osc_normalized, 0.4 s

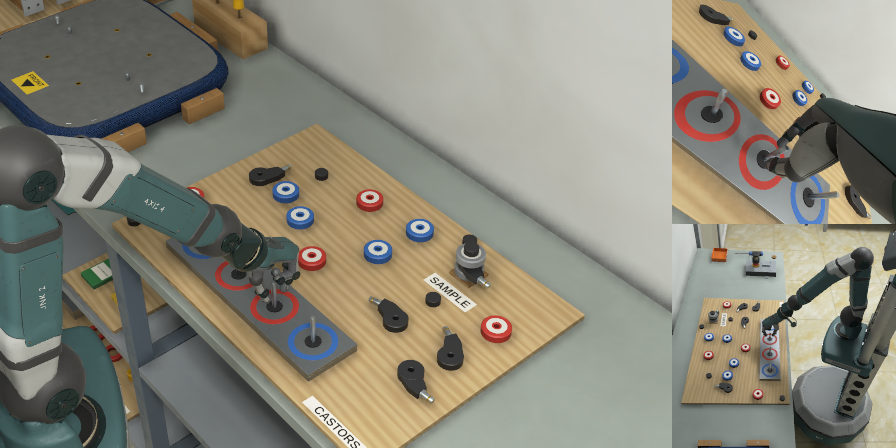R 426 191 64, 0 0 -100, 90 43 0, 10, tips 15 29 124, 15 64 126, 7 44 70. Base. Camera 174 -992 1264, 22 72 -66, 96 -29 0

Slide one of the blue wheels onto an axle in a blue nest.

[0.020, 0.042, 0.266, 0.000, 0.000, 0.000, 0.17, 0.000, -0.108, 0.000, -0.002, 0.105, 0.000, 0.000, 0.001, 0.016, 0.000, 0.000, 0.000]
